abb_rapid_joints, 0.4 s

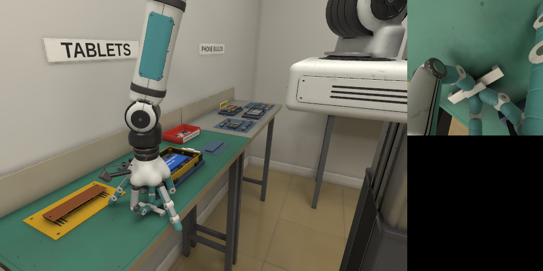R joints -31 58 107 0 15 121, 460 241 7, 0 0 -100, -1 -100 0, 12, tips 0 -15 133, 104 -34 137, 8 12 133, -8 12 133, -105 -34 136. Torso joints 866. Base. Camera 105 640 401, 43 -83 -35, -89 -46 1
MoveAbsJ [-31.0,57.7,106.9,0.0,15.4,121.4], vmax, fine, tool0;
g_MoveTo 12.1;
Set_thumb [0.0,-14.5,132.6];
Set_index [104.4,-33.9,136.5];
Set_middle [7.5,11.5,133.0];
Set_ring [-7.7,11.7,132.8];
Set_little [-105.2,-34.3,135.8];
Set_torso [866.1];
Set_base [0.0,0.0,0.0];

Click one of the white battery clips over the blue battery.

MoveAbsJ [-31.0,55.9,107.9,0.0,16.0,121.4], vmax, fine, tool0;
g_MoveTo 0.0;
Set_thumb [0.0,-10.5,130.4];
Set_index [100.5,-33.0,139.4];
Set_middle [6.5,8.0,130.6];
Set_ring [-7.1,9.2,130.6];
Set_little [-101.3,-33.0,138.7];
Set_base [-0.1,0.1,0.0];
